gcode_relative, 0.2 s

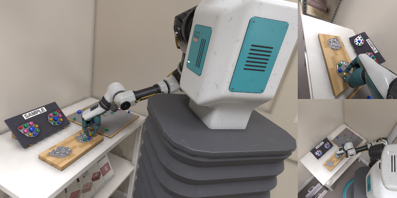R 301 -381 47, 0 0 -100, 100 0 0, 0, tips 15 35 124, 16 57 125, 7 44 63, -10 42 56, -22 41 51. Base. Camera 316 467 591, -27 -88 -38, -96 23 15

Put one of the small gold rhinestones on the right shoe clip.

G91 G1 X0.2 Y0.3 Z-1.0 A0.0 B0.0 C0.0 S0.0
